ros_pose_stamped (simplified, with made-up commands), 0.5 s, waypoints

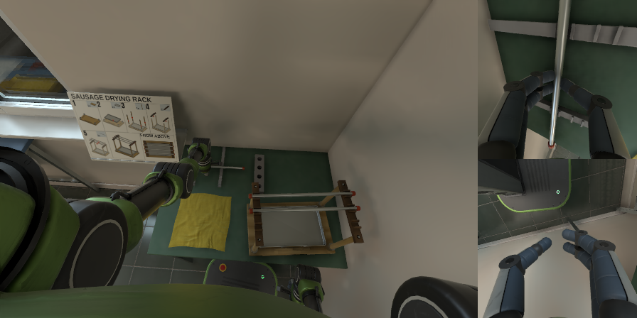R 105 -220 750, 7 0 -100, 100 0 7, 16, tips 0 -18 145, 12 16 146, -12 16 146. L 591 283 824, 38 5 -92, -91 -13 -39, 6, tips 0 12 144, 12 -11 146, -12 -11 146. Base. Camera 98 14 1825, 49 10 -86, 20 -98 0
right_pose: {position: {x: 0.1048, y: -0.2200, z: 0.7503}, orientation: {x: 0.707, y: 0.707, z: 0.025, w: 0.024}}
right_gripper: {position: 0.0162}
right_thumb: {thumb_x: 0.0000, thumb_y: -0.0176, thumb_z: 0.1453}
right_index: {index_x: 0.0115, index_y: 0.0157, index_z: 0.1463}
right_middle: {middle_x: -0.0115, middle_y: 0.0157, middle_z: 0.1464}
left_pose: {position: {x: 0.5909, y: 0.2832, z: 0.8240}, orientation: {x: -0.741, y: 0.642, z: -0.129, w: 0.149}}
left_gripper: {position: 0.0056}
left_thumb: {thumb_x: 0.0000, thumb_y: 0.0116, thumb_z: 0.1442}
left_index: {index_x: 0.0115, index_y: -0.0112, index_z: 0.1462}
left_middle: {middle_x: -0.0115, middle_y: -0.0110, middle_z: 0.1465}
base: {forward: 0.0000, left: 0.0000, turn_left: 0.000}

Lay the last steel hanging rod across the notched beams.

right_pose: {position: {x: 0.1048, y: -0.2202, z: 0.7502}, orientation: {x: 0.707, y: 0.707, z: 0.025, w: 0.024}}
right_gripper: {position: 0.0160}
right_index: {index_x: 0.0115, index_y: 0.0153, index_z: 0.1463}
right_middle: {middle_x: -0.0115, middle_y: 0.0153, middle_z: 0.1464}
left_pose: {position: {x: 0.5777, y: 0.1410, z: 0.9449}, orientation: {x: -0.743, y: 0.604, z: -0.204, w: 0.205}}
left_gripper: {position: 0.0000}
left_thumb: {thumb_x: 0.0000, thumb_y: -0.0118, thumb_z: 0.1314}
left_index: {index_x: 0.0115, index_y: 0.0078, index_z: 0.1375}
left_middle: {middle_x: -0.0115, middle_y: 0.0090, middle_z: 0.1365}
